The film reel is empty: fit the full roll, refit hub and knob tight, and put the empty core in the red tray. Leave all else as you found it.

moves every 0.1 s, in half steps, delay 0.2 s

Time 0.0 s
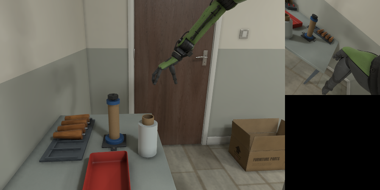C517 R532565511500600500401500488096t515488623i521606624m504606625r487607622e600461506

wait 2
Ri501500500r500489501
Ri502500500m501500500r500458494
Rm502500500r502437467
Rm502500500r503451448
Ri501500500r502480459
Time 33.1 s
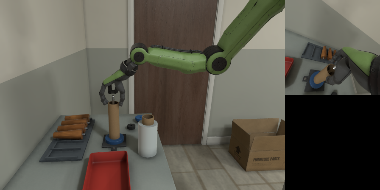C517 R471570439500600500404500528047t515515624i523577625m506577625r490540566e569525437

R501504502t500504500i500495500m500495500
Rt500499500i500495500m500498500
Rt500501500i501500500
Rt500506500i500499500m500498499
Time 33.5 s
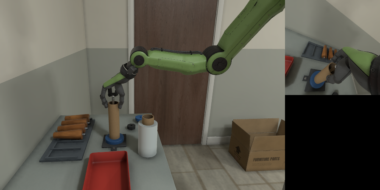C517 R471571439500600500404500528040t515517624i523572626m506573626r490540566e569525437

Rt501511498i500497499m500496498r500500497
Ri499496499m500495498
Rt500510499i499494499m500493499r500500497
Rt500510499r500500497
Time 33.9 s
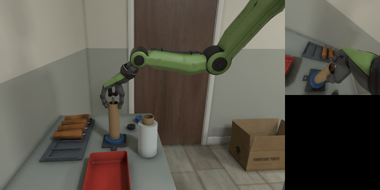C517 R471571439500600500404500528038t515519624i524572625m506573625r490540563e569525437

R499496498
R499474498i500496499m500495498r500500497
R499444498500502500500
R500412500500506500500t500509499m500496499r500501497
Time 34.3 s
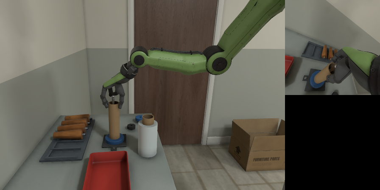C517 R471569439500600500404500528038t515519624i524571625m506572626r490540560e569525437

R500392500500508500500
R499384498500506500500
R499384498500506500500t500508499r500501499
R500386500500506500500
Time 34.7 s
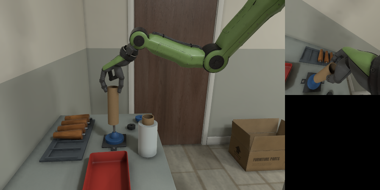C517 R471548439500600500405500532038t515519625i524571625m506572626r490541557e565522438

R500390500i499497500r500501500
R499408494
R494432485499496498500
R484462456499484498500
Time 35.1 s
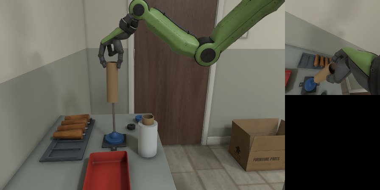C517 R471525438499600500406499535038t515519625i524572626m506572626r490543557e557516439

R475490430500472500500
R471528418500468500500
R471560421500470500500
R477586433500476500500
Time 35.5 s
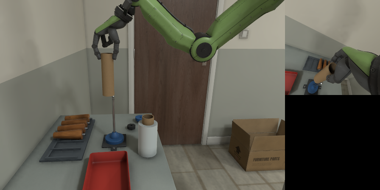C517 R467523426500600500402500519038t515519625i524572626m506572626r490543557e553513430

R482600448500480500500
R488608463498486501500
R491612473499490503500
R494614480499492503500
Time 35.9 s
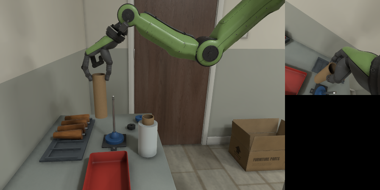C517 R463543415501600500400501504038t515519625i524572626m506572626r490543557e556517423

R497614486
R498606492500496500500
R499594498
R500566500
